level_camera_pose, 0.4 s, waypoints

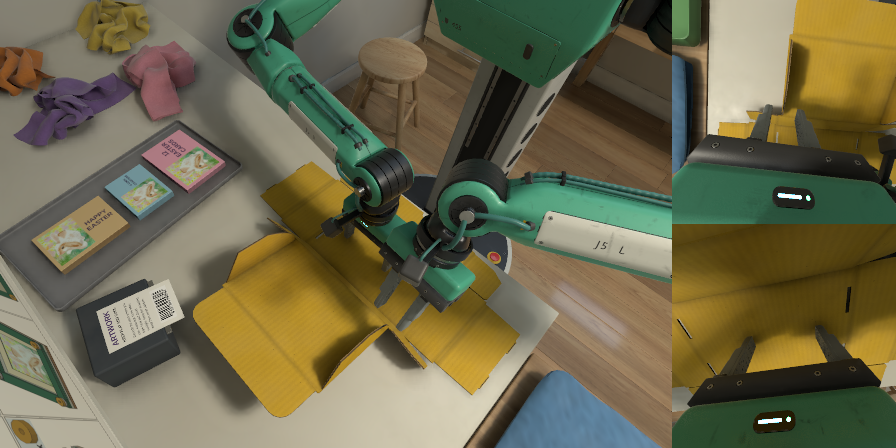R 95 689 407, 0 100 0, -70 0 72, 90. L 109 555 227, -30 91 -28, -65 2 76, 34. Base. Camera 710, 4 83 55, 100 -5 0
R524672352500600500430500572090 L527639307470591472435502576034 B500500500

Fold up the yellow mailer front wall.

R523671351517597515430501572090 L547640323474594478473515595034
